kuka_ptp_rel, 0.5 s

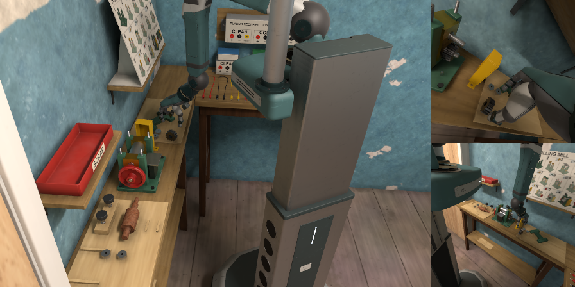R joints -39 67 114 -40 -5, 418 307 103, 5 -2 -100, 73 68 2, 41, tips 15 8 125, 15 85 126, 6 44 74. Torso joints 936. Base. Camera -790 652 890, 74 -33 -58, -39 -92 2

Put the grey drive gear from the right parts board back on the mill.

PTP_REL {A1 0.41, A2 4.44, A3 -6.14, A4 2.61, A5 -5.44}
GRIP(41.1)
